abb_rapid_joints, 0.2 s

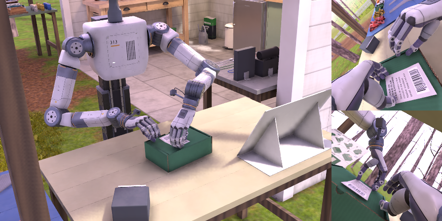R joints 9 26 -40 111 -39 -24 64, 560 -47 111, 73 31 -61, 56 24 79, 24, tips 15 27 124, 21 66 125, 4 66 125, -12 67 122, -28 69 109. L joints 60 23 -62 76 72 -64 -22, 621 38 96, -1 3 -100, -44 90 3, 55, tips 15 -12 125, 21 -83 126, 4 -81 125, -12 -83 122, -27 -85 109. Torso joints 715. Base. Camera 1935 -630 880, -83 39 -40, 44 90 -5
T_ROB_R: MoveAbsJ [9.2,26.3,-39.7,110.6,-38.6,-23.6,63.8], vmax, fine, tool0;
T_ROB_R: g_MoveTo 24.4;
T_ROB_R: Set_thumb [15.1,26.9,124.2];
T_ROB_R: Set_index [20.7,66.2,125.0];
T_ROB_R: Set_middle [3.7,66.5,125.4];
T_ROB_R: Set_ring [-12.4,66.9,121.7];
T_ROB_R: Set_little [-27.8,69.0,109.2];
T_ROB_L: MoveAbsJ [59.8,23.1,-61.5,76.1,71.8,-63.7,-22.1], vmax, fine, tool0;
T_ROB_L: g_MoveTo 55.4;
T_ROB_L: Set_thumb [14.8,-11.6,124.5];
T_ROB_L: Set_index [21.0,-82.8,125.8];
T_ROB_L: Set_middle [3.9,-81.3,125.2];
T_ROB_L: Set_ring [-12.1,-82.6,121.9];
T_ROB_L: Set_little [-27.4,-84.8,108.9];
Set_torso [715.4];
Set_base [0.0,0.0,0.0];

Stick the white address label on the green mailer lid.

T_ROB_R: MoveAbsJ [8.5,25.2,-39.2,107.9,-42.3,-21.5,66.6], vmax, fine, tool0;
T_ROB_R: g_MoveTo 25.1;
T_ROB_R: Set_thumb [15.4,26.7,124.6];
T_ROB_R: Set_index [20.7,65.5,125.0];
T_ROB_R: Set_middle [3.7,66.1,125.5];
T_ROB_R: Set_ring [-12.4,66.2,121.5];
T_ROB_R: Set_little [-27.8,69.2,109.3];
T_ROB_L: MoveAbsJ [59.3,22.7,-62.4,75.9,71.2,-64.2,-21.4], vmax, fine, tool0;
T_ROB_L: g_MoveTo 61.8;
T_ROB_L: Set_thumb [14.6,-12.0,124.5];
T_ROB_L: Set_index [21.5,-81.2,124.8];
T_ROB_L: Set_middle [3.4,-95.6,127.6];
T_ROB_L: Set_ring [-12.1,-82.7,121.9];
T_ROB_L: Set_little [-27.2,-84.6,108.9];
Set_base [0.0,-0.1,0.0];
